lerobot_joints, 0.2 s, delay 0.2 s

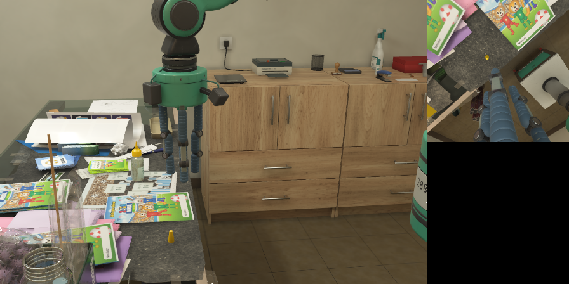R joints -13 30 14 82 0 55 13, 803 176 159, -2 -1 -100, 0 -100 1, 40. Torso joints 158. Camera 845 1032 508, -11 -94 -32, -99 12 1
{"j1.pos": -12.9, "j2.pos": 29.6, "j3.pos": 13.6, "j4.pos": 82.4, "j5.pos": -0.1, "j6.pos": 55.3, "j7.pos": 13.0, "grip.pos": 31, "t1.pos": 157.6}

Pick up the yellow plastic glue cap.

{"j1.pos": -12.7, "j2.pos": 35.2, "j3.pos": 15.2, "j4.pos": 79.2, "j5.pos": -0.2, "j6.pos": 50.6, "j7.pos": 12.8, "grip.pos": 31, "t1.pos": 157.6}
